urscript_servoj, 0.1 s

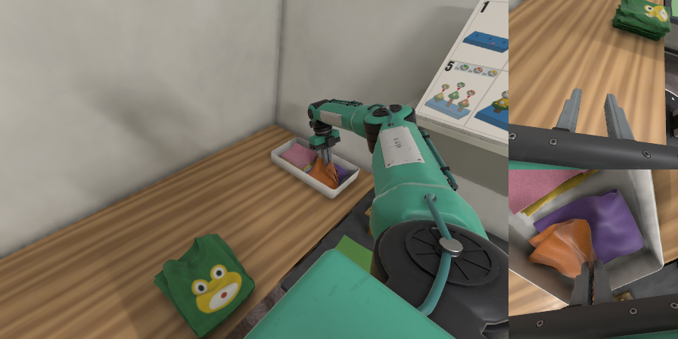R joints 78 65 -105 39 98 -88 -9, 473 -793 836, -36 0 -93, -29 -95 12, 3. L joints 90 80 -112 104 146 -50 -88, 514 344 940, 15 -81 -57, -98 -18 1, 30. Torso joints 639. Base. Head -43 40. Camera 116 -59 1440, 56 -52 -65, -68 -73 0
servoj([1.3547, 1.1387, -1.8330, 0.6731, 1.7056, -1.5435, -0.1545]) # right
rq_move(247) # right
servoj([1.5777, 1.3924, -1.9475, 1.8130, 2.5445, -0.8691, -1.5375]) # left
rq_move(184) # left
set_torso([0.639])
set_base([0.000, 0.000, 0.0000])
set_head([-0.7495, 0.7000])

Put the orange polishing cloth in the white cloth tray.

servoj([1.3214, 1.1060, -1.8215, 0.5872, 1.7227, -1.5244, -0.2155]) # right
rq_move(255) # right
set_base([0.000, 0.000, 0.0002])
set_head([-0.7480, 0.7004])
